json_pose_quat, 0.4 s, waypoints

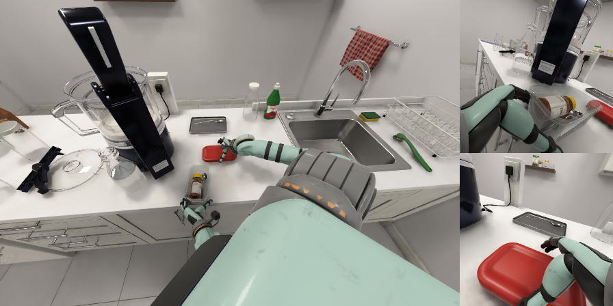R 410 -423 27, 39 39 -84, 70 -71 0, 81, tips 13 -24 95, 18 102 95, 3 103 96. L 307 -188 23, 45 -78 -44, -87 -50 0, 81, tips 13 10 103, 18 -89 104, 3 -89 105. Camera 53 -63 601, 41 -51 -75, -77 -64 2
{"right": {"position": [0.410, -0.423, 0.027], "rotation": [0.109, -0.887, -0.363, -0.264], "gripper": 0.081, "thumb": [0.013, -0.024, 0.095], "index": [0.018, 0.102, 0.095], "middle": [0.003, 0.103, 0.096]}, "left": {"position": [0.307, -0.188, 0.023], "rotation": [0.263, 0.735, -0.425, 0.459], "gripper": 0.081, "thumb": [0.013, 0.010, 0.103], "index": [0.018, -0.089, 0.104], "middle": [0.003, -0.089, 0.105]}}

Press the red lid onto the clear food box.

{"right": {"position": [0.409, -0.424, 0.017], "rotation": [0.110, -0.885, -0.369, -0.260], "thumb": [0.013, -0.026, 0.094], "index": [0.017, 0.104, 0.095]}, "left": {"position": [0.312, -0.194, 0.020], "rotation": [0.266, 0.733, -0.428, 0.457]}}
